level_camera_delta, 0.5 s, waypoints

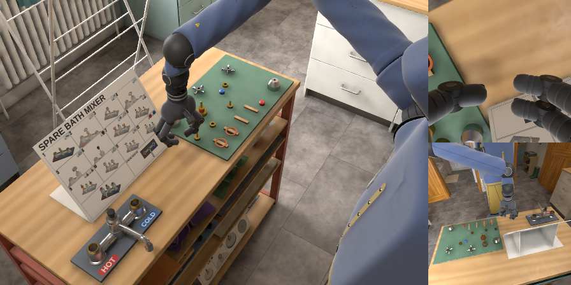R -118 1068 985, -1 100 -1, -87 -1 -49, 27, tips 0 -26 158, 15 24 160, -15 24 160. Base. Camera 1192, -1 74 67, 100 1 0

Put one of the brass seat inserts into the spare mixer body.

R600569661501510499499t500500500i500500500m500500500
